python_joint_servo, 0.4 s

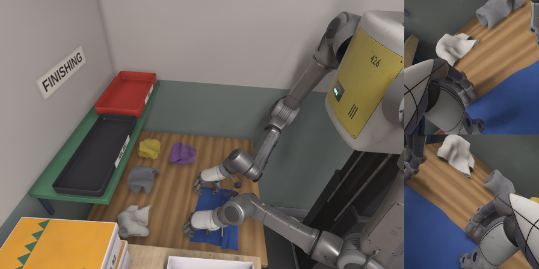R joints 12 13 -63 85 -21 -64 74, 486 -13 33, 3 0 -100, 100 3 3, 35, tips 14 25 134, 25 77 135, 6 77 135, -11 78 132. L joints -2 15 -36 93 -15 -52 43, 501 158 33, 3 0 -100, -100 5 -3, 35, tips 14 -25 134, 25 -77 135, 6 -76 135, -11 -77 131. Torso joints 937. Base. Camera 495 572 885, 3 -75 -66, -100 -8 4
right.servo_j([0.212, 0.232, -1.104, 1.491, -0.369, -1.111, 1.291])
right.gripper.move(0.035)
right.move_thumb(0.014, 0.025, 0.134)
right.move_index(0.025, 0.077, 0.135)
right.move_middle(0.006, 0.077, 0.135)
right.move_ring(-0.011, 0.078, 0.132)
left.servo_j([-0.033, 0.254, -0.633, 1.620, -0.258, -0.899, 0.748])
left.gripper.move(0.035)
left.move_thumb(0.014, -0.025, 0.134)
left.move_index(0.025, -0.077, 0.135)
left.move_middle(0.006, -0.076, 0.135)
left.move_ring(-0.011, -0.077, 0.131)
torso.move(0.937)
base.move(0.000, 0.000, 0.000)

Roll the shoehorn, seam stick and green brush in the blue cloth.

right.servo_j([0.209, 0.220, -1.105, 1.422, -0.395, -1.051, 1.324])
right.move_thumb(0.015, 0.025, 0.134)
left.servo_j([-0.036, 0.236, -0.627, 1.552, -0.294, -0.830, 0.768])
left.gripper.move(0.036)
left.move_index(0.025, -0.076, 0.136)
left.move_middle(0.006, -0.077, 0.135)
